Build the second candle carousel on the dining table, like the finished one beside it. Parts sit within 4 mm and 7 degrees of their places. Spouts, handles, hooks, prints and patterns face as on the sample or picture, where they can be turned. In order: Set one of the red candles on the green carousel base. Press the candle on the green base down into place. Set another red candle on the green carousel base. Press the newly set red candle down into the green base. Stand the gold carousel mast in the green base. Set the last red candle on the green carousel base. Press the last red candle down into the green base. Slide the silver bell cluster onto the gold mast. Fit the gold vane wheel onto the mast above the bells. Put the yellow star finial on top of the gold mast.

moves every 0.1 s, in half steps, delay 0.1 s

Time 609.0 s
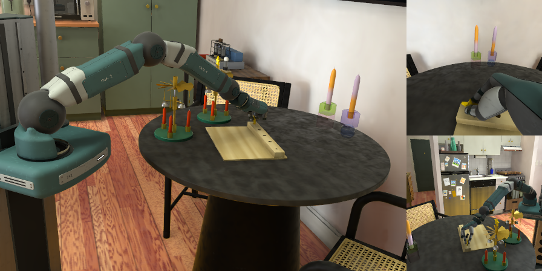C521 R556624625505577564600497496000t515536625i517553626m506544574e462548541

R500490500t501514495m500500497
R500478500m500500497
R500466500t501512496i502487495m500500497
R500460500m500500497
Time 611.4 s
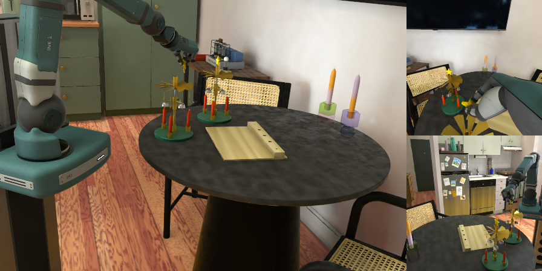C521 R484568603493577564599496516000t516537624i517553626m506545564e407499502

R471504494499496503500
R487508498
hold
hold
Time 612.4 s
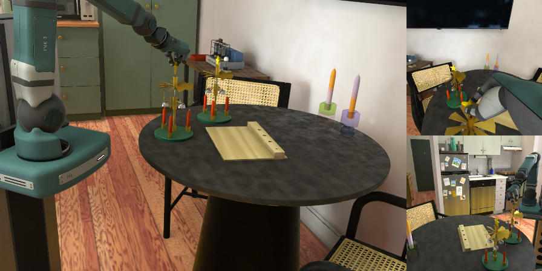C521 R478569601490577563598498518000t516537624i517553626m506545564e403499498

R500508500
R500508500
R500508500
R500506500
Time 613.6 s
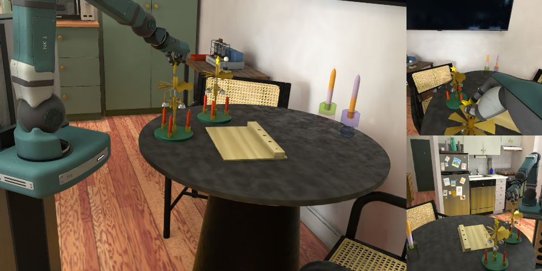C521 R478568601492577564598494519000t518537624i517553626m506545563e402499497

R501504502495492487500
R501514502494494494500
R498516501496498498500
R500510500
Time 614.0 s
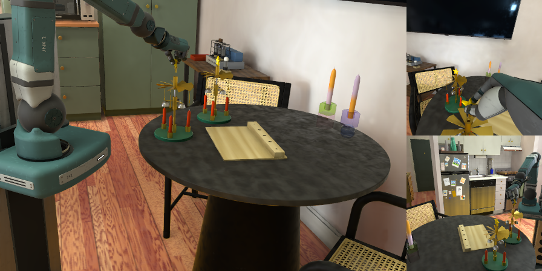C521 R479568601495579561596486525000t517537625i517553626m506545563e402499497

hold
R500500500500500500500
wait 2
R497500499
R496502500
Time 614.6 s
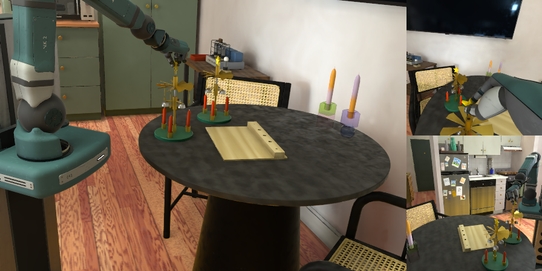C521 R479569601495579561596486525000t517537625i517553626m506545563e403499497

R498504501
R500504500
R500506500
R500506500
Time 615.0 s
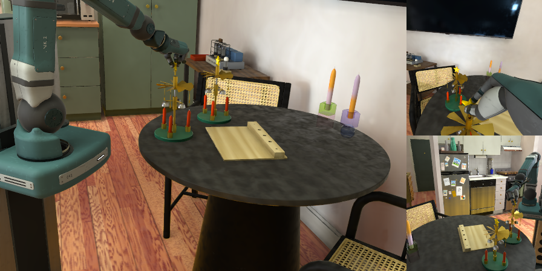C521 R478570601495579561596486526000t517537625i517553626m506545563e403499497

R500506500
R500506500
hold
Rt499513495
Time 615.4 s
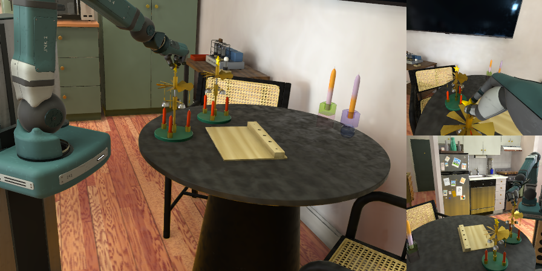C521 R478571601495579561596486526000t517537625i517553626m506545563e403499498

hold
hold
R499504498501502502500
R501508497502504503500
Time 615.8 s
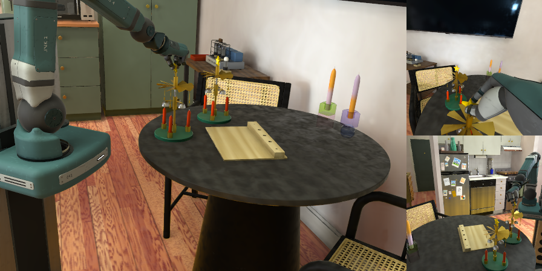C521 R478571601495579561596486526000t516537624i517553626m506545563e403499498

R502510499503504505500
R502510499503504505500
R502510499502504503500
R502510499
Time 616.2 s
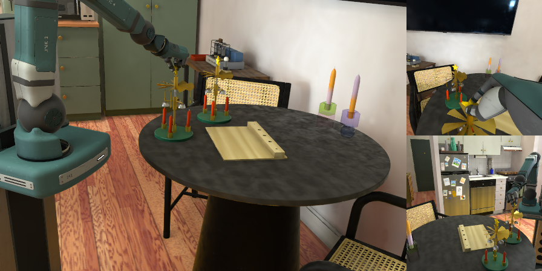C521 R478573601494578563597489523000t515537624i517553626m506545563e404499498

hold
hold
hold
R500500500t501506498i501494498
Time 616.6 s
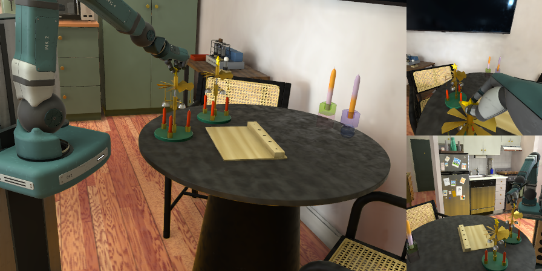C521 R479575601494577563597490522000t515537624i517553626m506545563e404499499

R500498500t500501500i500499500
R499496498t500498500i500502500
R501492497t500496500i500504500
R501480490500502500500t500490500i499512499m500499503
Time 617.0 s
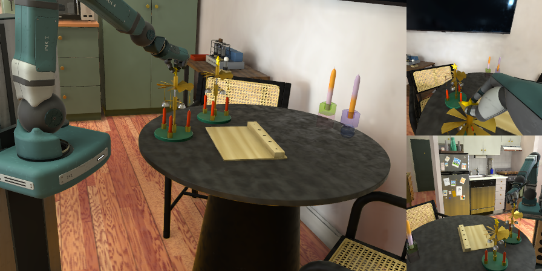C521 R479574601494577563597490522000t515535625i517554626m506545563e404499499

R503466482500504500500t500476499i498527498m500499507
R507446465500506500500t500467499i499535498m500498507
R511430452500510500500t500477500i499527499m500500506
R510430447500510500500t500489500i500513500m500500505
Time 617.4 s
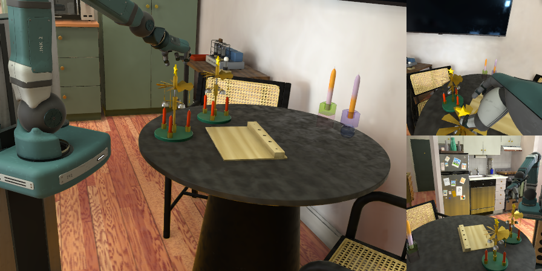C521 R480565595496577563598490518038t515509624i515583625m506543569e400499494

R510440454500508500500
R508458470500506500500m500500503
R505474481500504500500
R503488489
